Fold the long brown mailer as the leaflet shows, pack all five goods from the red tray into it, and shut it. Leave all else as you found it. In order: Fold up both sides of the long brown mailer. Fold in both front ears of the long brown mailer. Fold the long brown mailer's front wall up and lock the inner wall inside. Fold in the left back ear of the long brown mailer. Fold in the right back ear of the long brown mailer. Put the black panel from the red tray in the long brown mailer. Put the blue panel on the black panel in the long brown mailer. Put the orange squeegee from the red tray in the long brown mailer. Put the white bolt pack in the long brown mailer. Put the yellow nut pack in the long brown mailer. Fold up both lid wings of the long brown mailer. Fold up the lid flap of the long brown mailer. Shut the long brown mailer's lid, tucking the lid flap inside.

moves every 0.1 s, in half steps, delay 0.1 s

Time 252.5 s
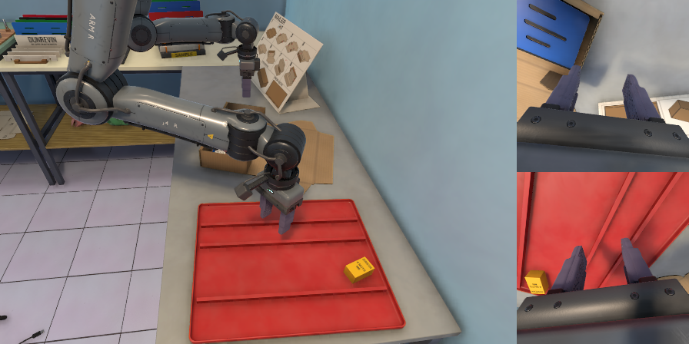C541 R520644367499600500436500577050e433574385 L498641523500600500494500600060e420578486

R548500400500524500500
R546500407500522500500
R539500421500518500500
R526500443498514501500
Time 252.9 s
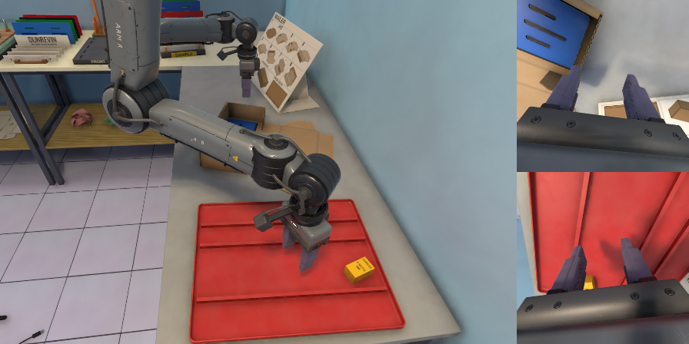C541 R532644343500600500453500588050e454580385 L498641523500600500494500600060e420578486

R512500474
hold
hold
hold
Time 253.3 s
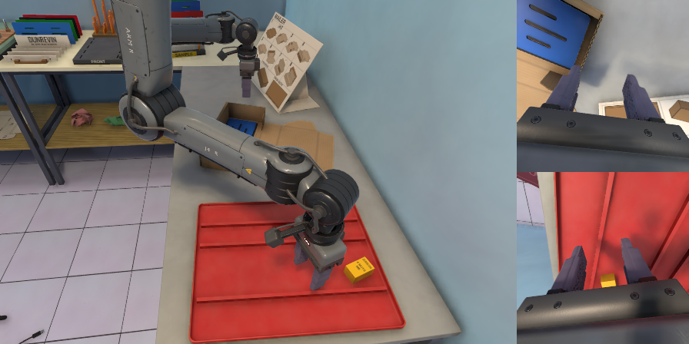C541 R534644338500600500457500590050e457580383 L498641523500600500494500600060e420578486

R502500499 B501503500
B504513500
B508528500
B511539500
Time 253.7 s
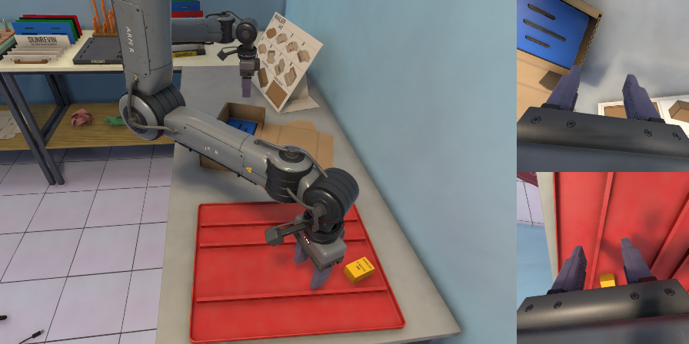C541 R535644341500600499457501590050e457580389 L499641526500600500494500600060e420578493

B511540501
B509531501
B505515500
hold
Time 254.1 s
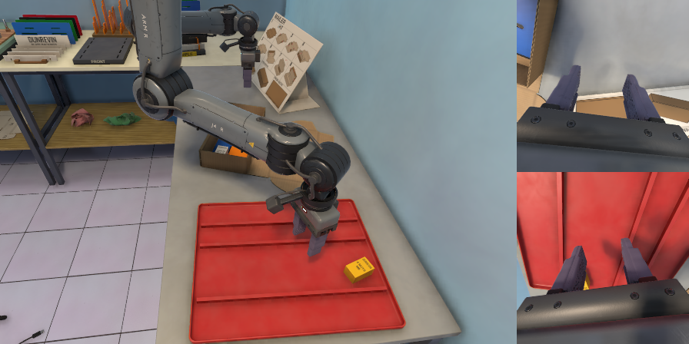C541 R536644359500600500456500590050e458580404 L499641544500600501494499600060e421578506

hold
hold
hold
hold
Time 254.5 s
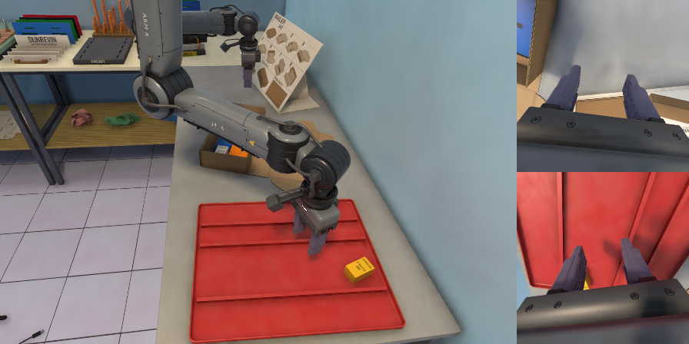C541 R536644358500600499456500590050e458580403 L499641543500600500494500600060e421578506

hold
hold
hold
R541504491
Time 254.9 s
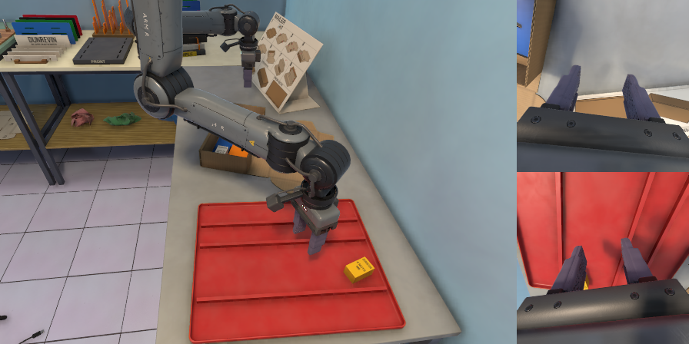C541 R536644358500600499456500590050e458580403 L499641543500600500494500600060e421578506

R584508482
R604508479
R598508480
R594510481500498500500
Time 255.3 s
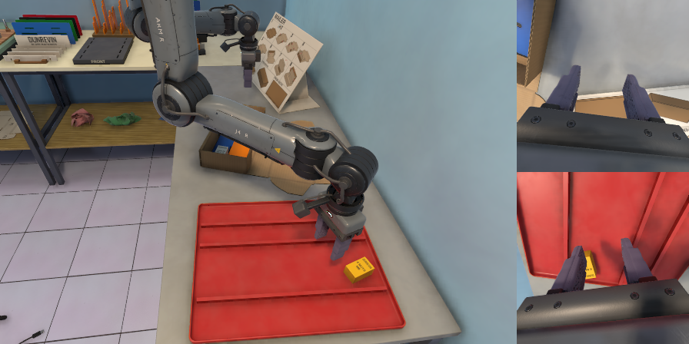C541 R551645355500600500456500590050e471581396 L499641543500600500494500600060e421578506

R590508480
R557504487
hold
hold
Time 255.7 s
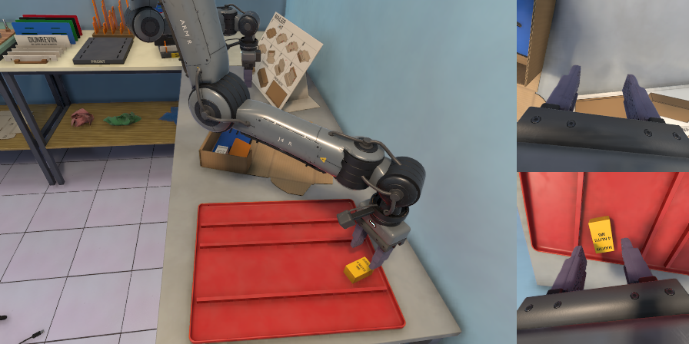C541 R569647351499600500456500590050e488578390 L500641543500600500494500600060e421578506

hold
R502530499
R501560502
R499556502
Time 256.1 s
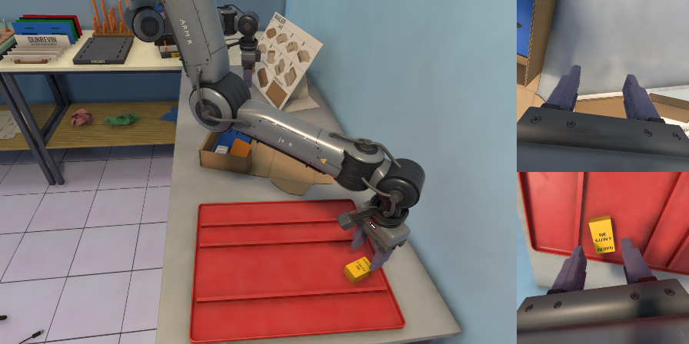C541 R568652351499600500456500590050e489578390 L499641543500600500494500600060e421578506

R500536500
R501526498
R500522500
R500512500
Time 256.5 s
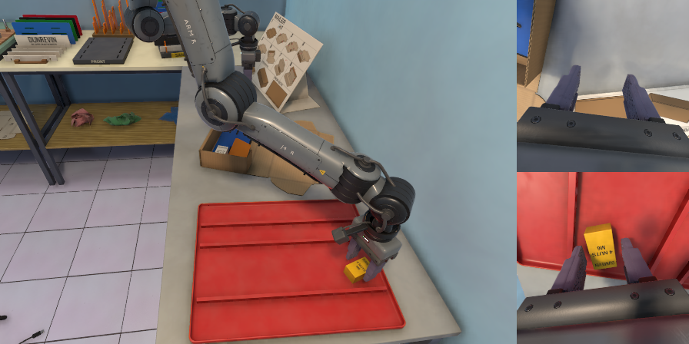C541 R568660351499600500456500590050e491577389 L499641543500600500494500600060e421578506

hold
R500500500
R500500500500500500497
R500500500500500500496
hold
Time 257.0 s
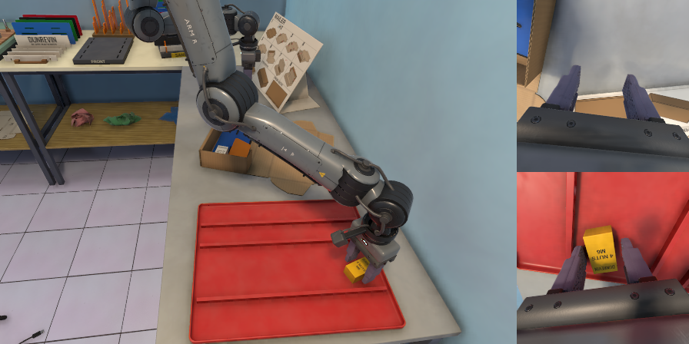C541 R568661352499600500456500590050e491577389 L499641543500600500494500600060e421578506

R500500500
R500500500500500500497
hold
R500500500500500500497
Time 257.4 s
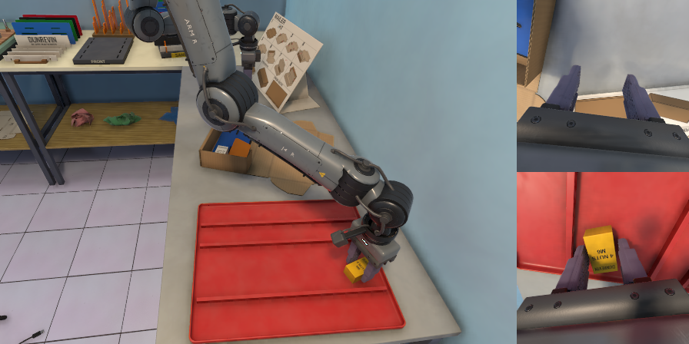C541 R568661351500600499456500590043e491577389 L499641543500600500494500600060e421578506

hold
R500500500500500500497
hold
R500500500500500500497
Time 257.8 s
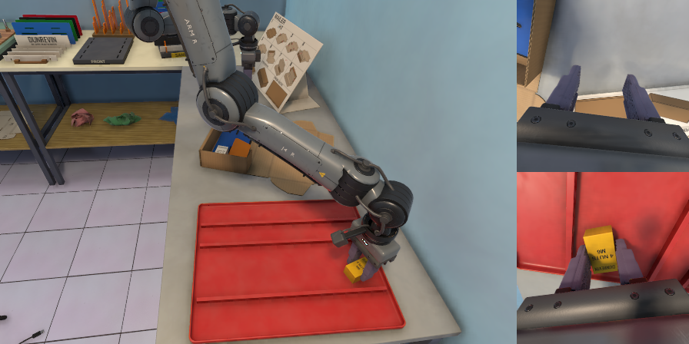C541 R568661351500600499456500590037e491577389 L499641543500600500494500600060e421578506

hold
R500500500500500500497
hold
R500494500
R500458500500500500496
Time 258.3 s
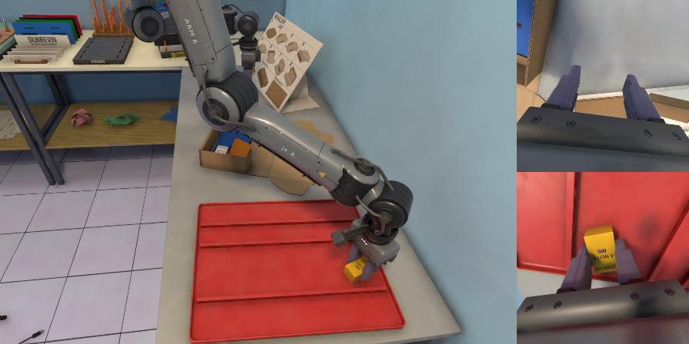C541 R568661351500600499456500590034e491577389 L499641543500600500494500600060e421578506

R499422502500500500508
R491418513500498500500
R481432530500494500500
R463460555501490502500
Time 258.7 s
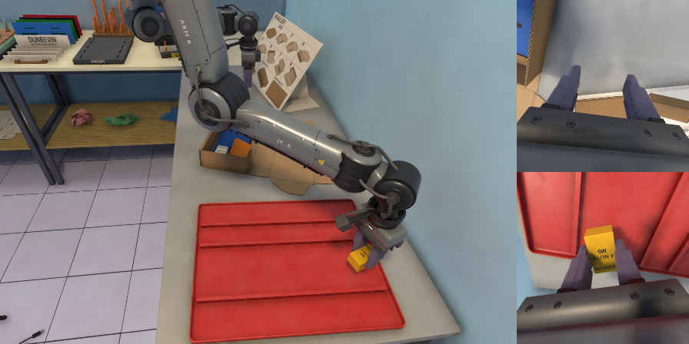C541 R568648353500600499455501589034e486578390 L499641543500600500494500600060e421578506

R450484575502484501500
R442498588502482499500
R440500593500482500500
R439500591501480502500
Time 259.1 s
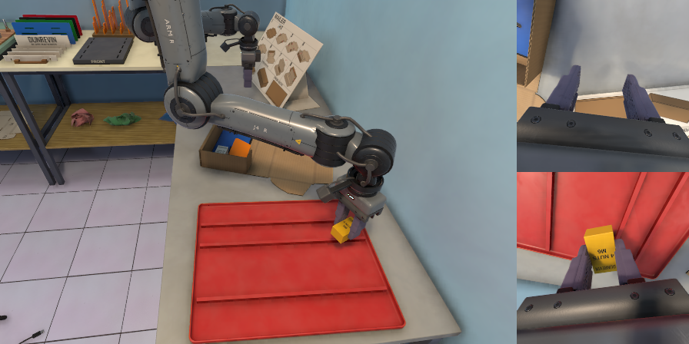C541 R556642370500600499444501583034e467581398 L499641543500600500494500600060e421578506

R441502590501480502500
R441502590500482500500
R439502591502482499500
R441500590502480499500
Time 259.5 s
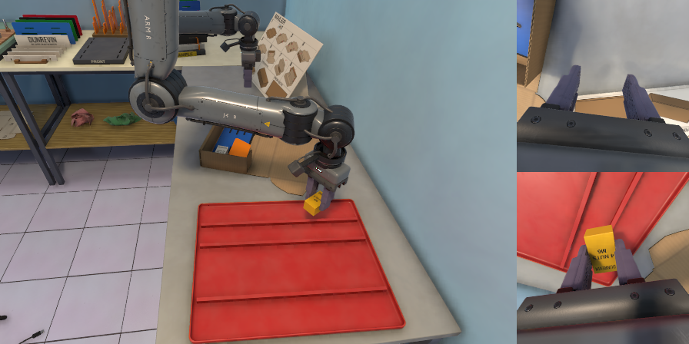C541 R542642390500600499432501574034e450579398 L499641543500600500494500600060e421578506

R441500590501480502500
R441500590501482502500
R443500590502482499500
R443500590502480499500
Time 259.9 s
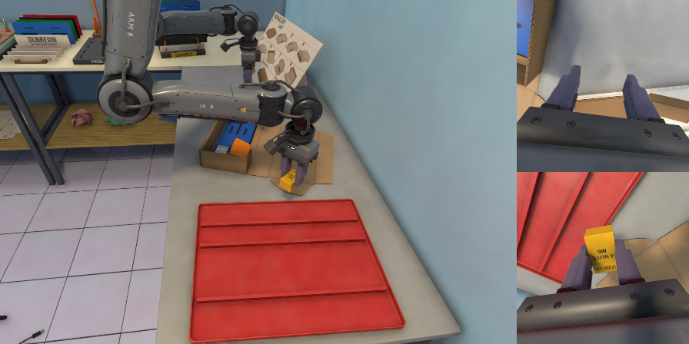C541 R528642411500600499422501563034e440576389 L499641543500600500494500600060e421578506

R441500590500480500500
R443500590500480500500
R443502590501482502500
R444502591502482501500
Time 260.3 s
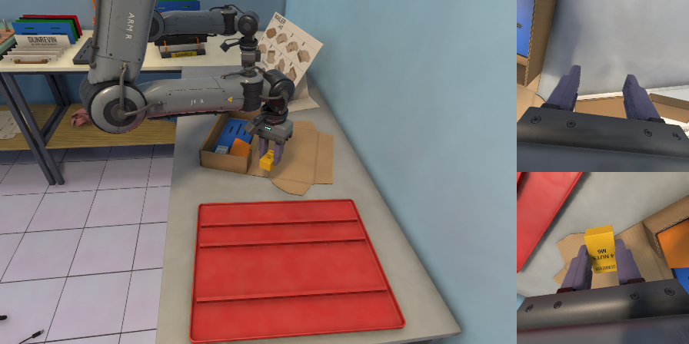C541 R514642431500600499414501550034e444574377 L499641543500600500494500600060e421578506

R444500591502480499500
R444500591500480500500
R443500590500482500500
R443500590501482502500
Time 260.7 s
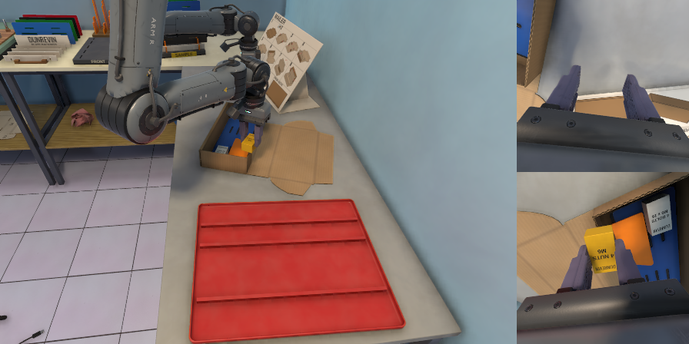C541 R501643451500600499407501537034e456577374 L499641543500600500494500600060e421578506

R444500591501480502500
R446500593500480500500
R450500584500482500500
R468500552
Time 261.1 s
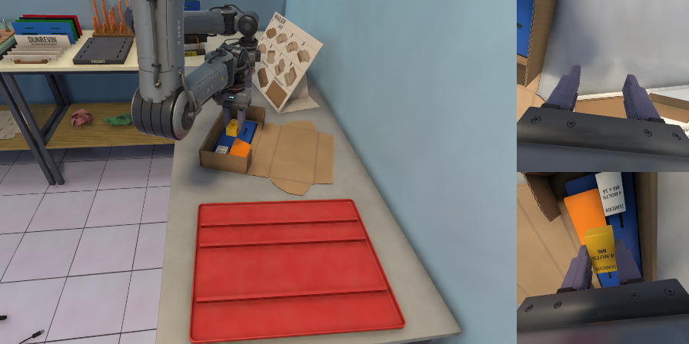C541 R487643471500600499403501523034e466580385 L499641543500600500494500600060e421578506

hold
R501500498500498500500
hold
R500506500
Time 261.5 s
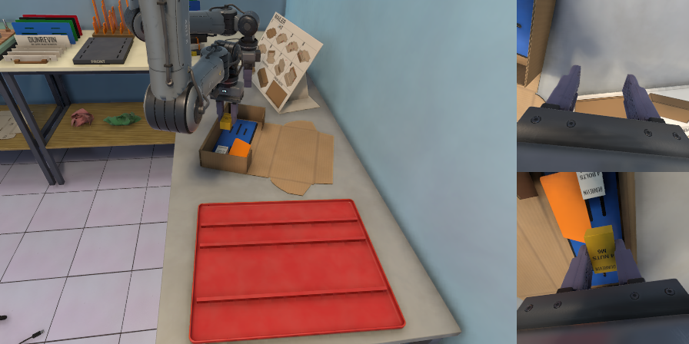C541 R485643475500600499402500520034e466580387 L499641543500600500494500600060e421578506

R500536500
R502566499
R500568500e481502515
R500556500502502499500e481500515
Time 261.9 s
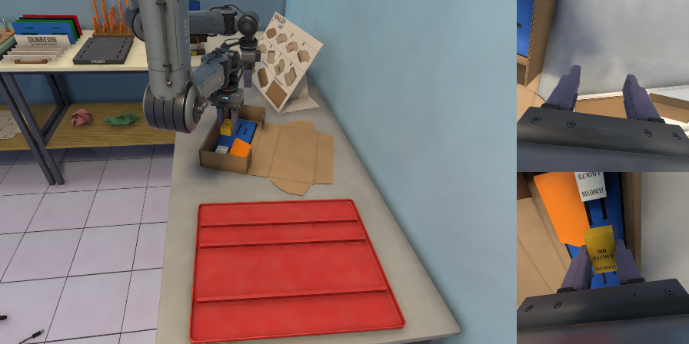C541 R485652475500600499402500520034e464580390 L499641543500600500494500600060e421578506

R499540498e490500509
R502526499500500500512e498500507
R500512500
hold
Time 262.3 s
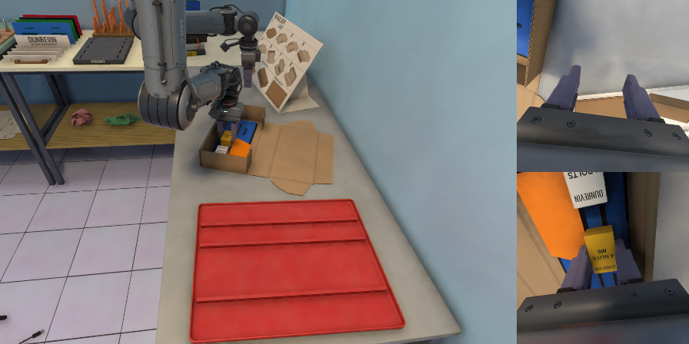C541 R485660475500600499402500520034e462580391 L499641543500600500494500600060e421578506

hold
hold
hold
R500494500 L505500495500500500534
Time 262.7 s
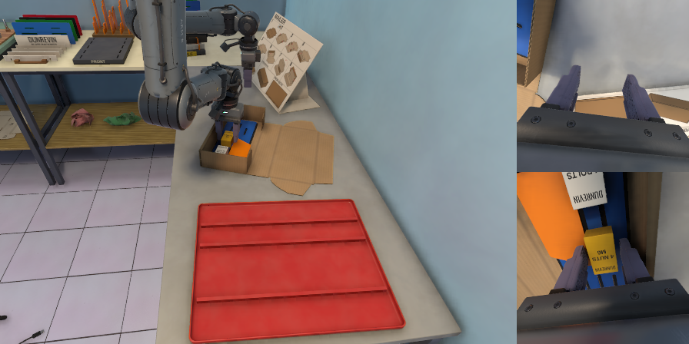C541 R485660475500600499402500520046e462580391 L499641543500600500494500600060e421578506

R500458500 L526502466
R506422498500502500504 L549502435
R525426483500510500500 L558502421500498500500
R543448466501522502500 L560502420
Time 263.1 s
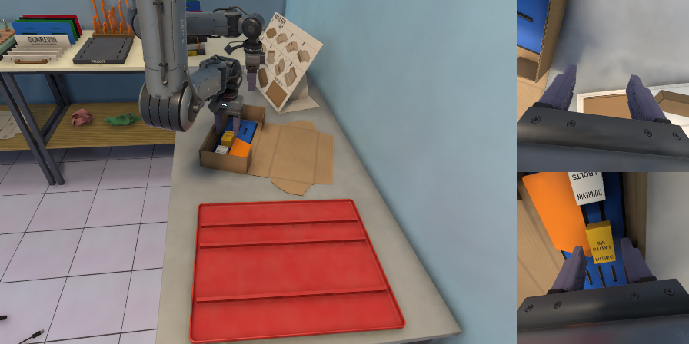C541 R486649474500600500402500522050e464580387 L507641533500600500494500600085e423579512

R561474449502536501500 L561504424
R576492434502544501500 L566504429498498499500
R584498428502546501500 L577504438496498499500
R587500429502548501500 L588506450496498499500
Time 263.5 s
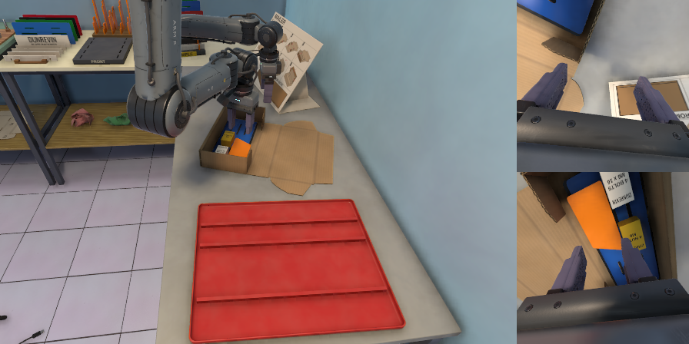C541 R500644462498600502413498548050e456579383 L521642517500600500492500600094e435581516

R587500429502548501500 L597506460494498500500
R587500429502548501500 L598506470494498500500
R587500429501548502500 L575504478496498499500
R587500429501548502500 L544502488498500499500
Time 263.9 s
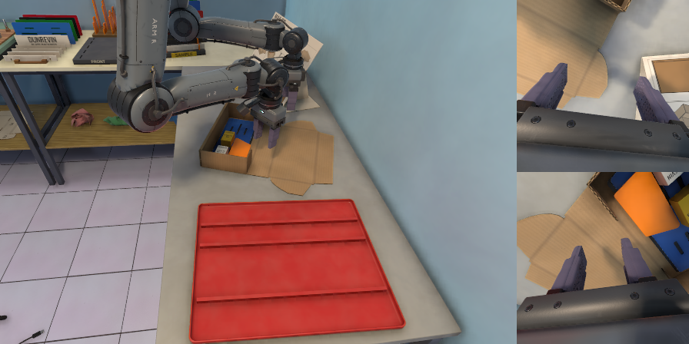C541 R517644448498600505433495574050e450578389 L540644510500600496490504599094e452580516

R585500430502546501500 L517502495498500499500
R583500430502546501500
R585500432502548501500
R584500434502546501500
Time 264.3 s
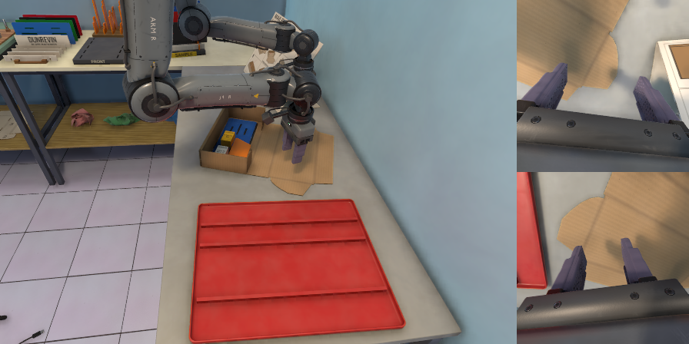C541 R539644430498600508468492594050e456580402 L546644508500600495490505599094e457579516

R563498450500534500500
R539498469500520500500
R517500485500510500500
hold
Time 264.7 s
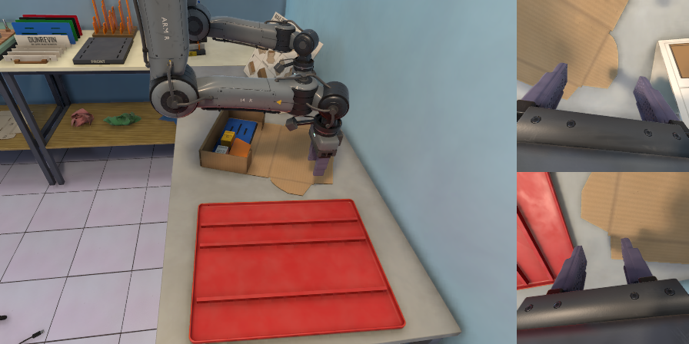C541 R551644421499600509490491599050e463580406 L546644508500600495490505599094e457579516

hold
hold
B500501499
B501507490
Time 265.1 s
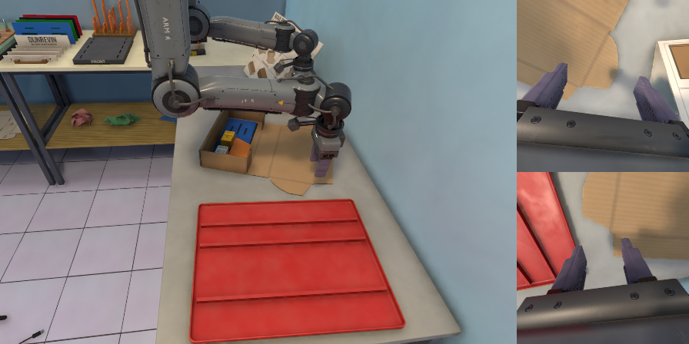C541 R551644421499600509491491599050e463580406 L546644508500600495490505599094e457579516

B502518474
B504530457
B505539445
B506544439
